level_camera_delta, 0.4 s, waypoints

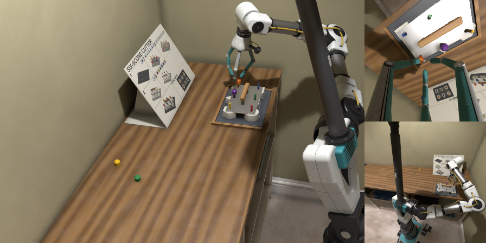R 159 964 1620, -14 99 10, -97 -11 -22, 32, tips 0 -23 200, 20 11 200, -19 11 199. Base. Camera 1074, -4 59 81, 100 7 0

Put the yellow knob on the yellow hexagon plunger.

R410511451498500501499t500500500i500500500m500500500 B500500500
